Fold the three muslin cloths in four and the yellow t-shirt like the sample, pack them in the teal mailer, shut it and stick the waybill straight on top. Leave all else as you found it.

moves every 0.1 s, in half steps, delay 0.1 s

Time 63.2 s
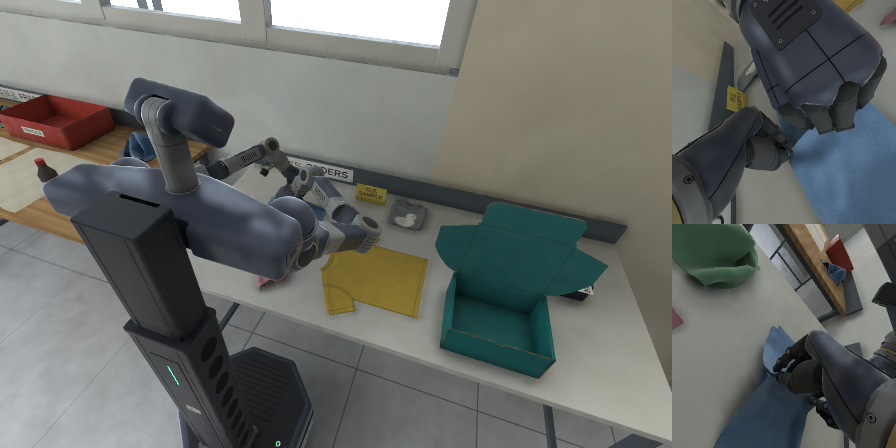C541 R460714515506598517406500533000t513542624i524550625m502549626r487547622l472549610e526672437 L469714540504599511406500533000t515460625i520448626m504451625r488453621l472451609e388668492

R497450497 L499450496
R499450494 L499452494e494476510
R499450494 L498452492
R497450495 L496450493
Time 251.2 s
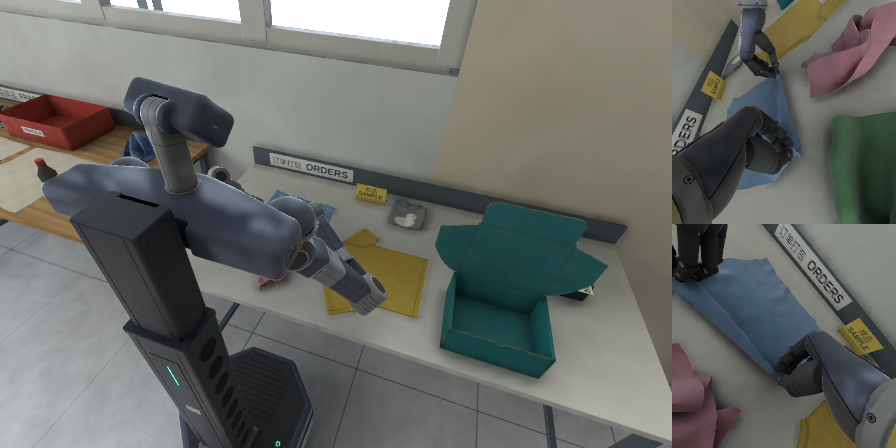C541 R484723485500600500502500600000t515540623i521553626m504554625r487549621l472551609e528693398 L431722500500600499400500507000t515459623i521446625m504446625r488450622l472448609e345692462

R500500500m500499500l500499500 L500500500
L498502500
R500500500
hold
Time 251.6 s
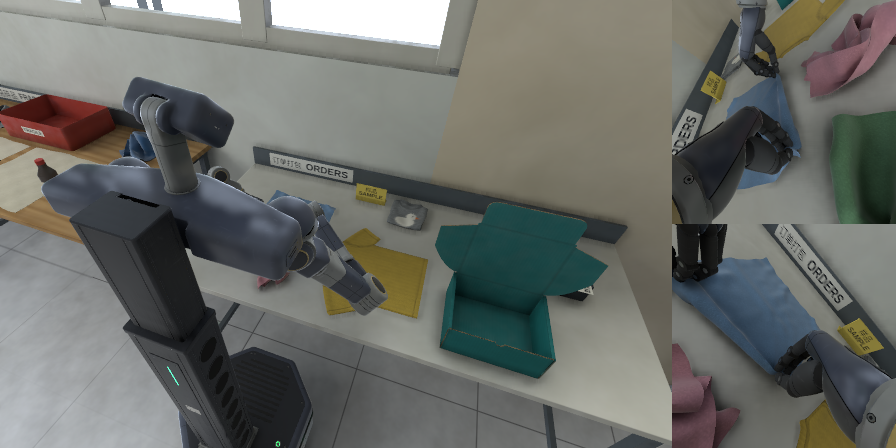C541 R484723485500600500502500600000t515541623i521553625m504553625r487548621l472550609e528693398 L431723500500600499400500507000t515459623i521446625m504446625r488450622l472448609e345692462

hold
L500498498502500500500
Rt501498500i500502500m500506501r499507501l498507501 Lt500503501i500497500m500495501r499494501l499493501
Rt500486501i500514501m500512501r499517502l498517502 Lt500515502i500486501m500485501r499483501l498484501
Rt500477501i500526501m500523501r500529501l500525501 Lt500523502i500480501m500481501r500479500l499478500
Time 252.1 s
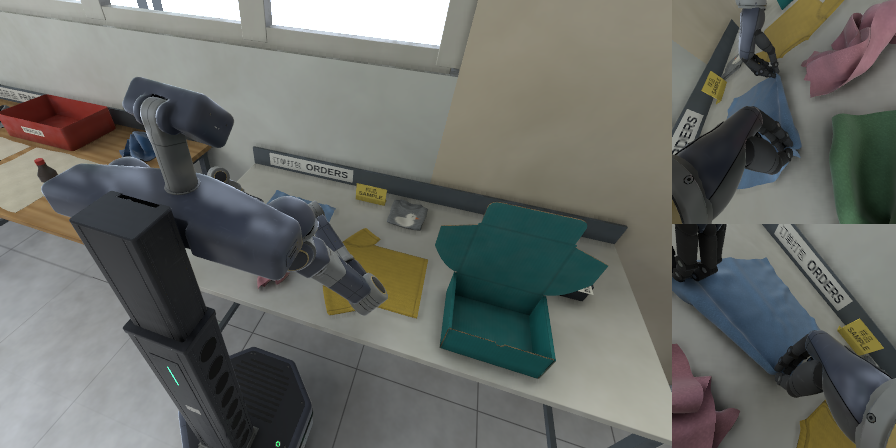C541 R484723486500600500502500600000t515540623i521554625m504556625r487551622l471553610e528693398 L431723500500600500400500507001t515460623i521445625m504443625r487447622l472445610e345692462

Rt500478501i499521500m500518500r500521500 Lt500521501i500484500m500486500r501478500l501480499
Ri499513499m500513500r501510498l501510499 Li500488500m500489500r501487499
Rr501505499l501507498 Lr500493499l501493499
Rl501505499 Li500496500
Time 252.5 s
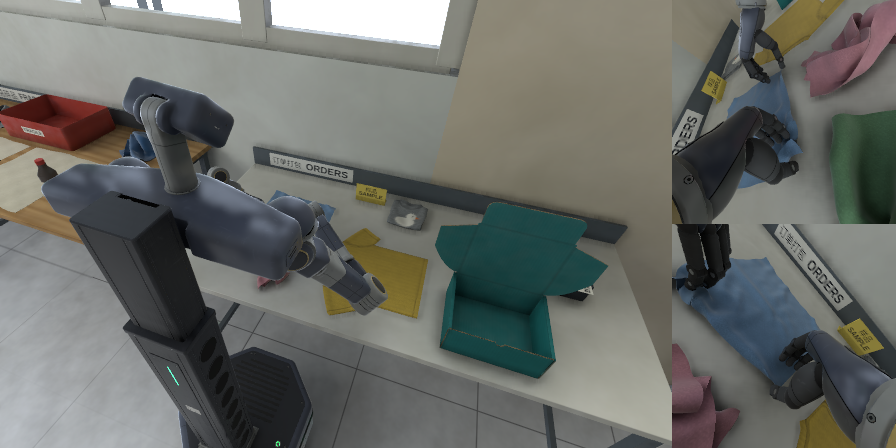C541 R484723486500600500502500600043t515518624i521576626m504576625r487575622l472575610e528693398 L431723500500600500400500507040t515482625i521426626m504426625r488424622l472423610e345692462

hold
hold
hold
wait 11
R500490498 L500490500
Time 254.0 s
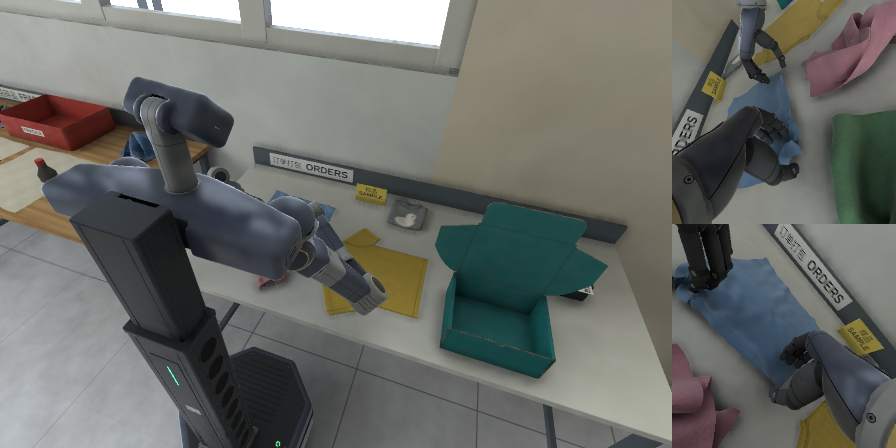C541 R484723486500600500502500600047t515516624i521578625m504578626r488578622l472580609e528693398 L431723500500600500400500507046t515484625i521422626m504422626r487422621l472420609e345692462

R502478498 L500478500e495486515
R502466498 L498466500
R502456498 L496458501
R502448498 L495454503500498500500
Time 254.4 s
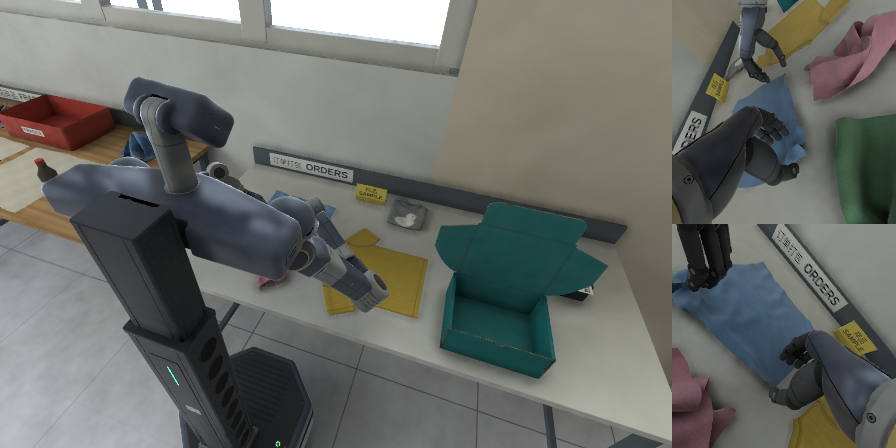C541 R484716485500600500502500600047t515516624i521578625m504578626r488578622l472580609e530692401 L430716501500600500400500507046t515484625i521422626m504422626r487422621l472420609e344689465

R507446496 L493456506500494500500
R514448497500498500500e521472520 L493462508500484500500
R523452501e524470515 L493466508500476500500
R531454503500498500500 L492468508500474500500
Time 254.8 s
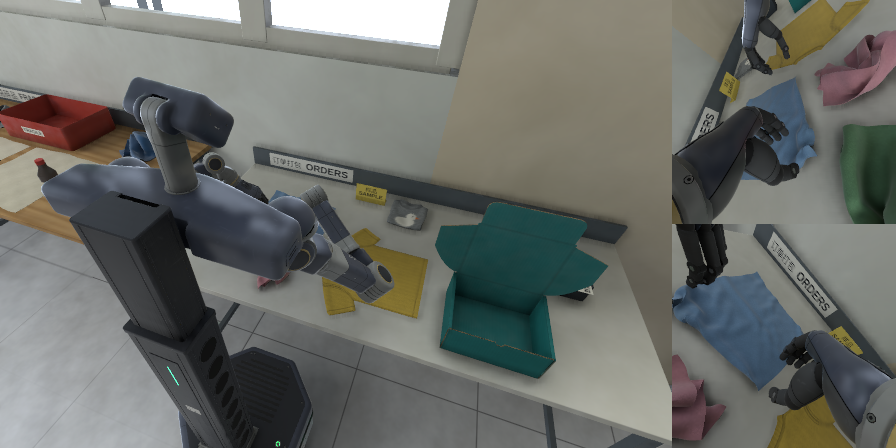C541 R487706485500600500502500600047t515516624i521578625m504578626r488578622l472580609e533688404 L429708502500600500400500499046t515484625i521422626m504422626r487422621l472420609e343687467

R538456506500498500500 L492470510500474500500
R547458508 L490472510500474500500
R553462509500498500500 L490472512500472500500
R553468509 L489472515500472500500
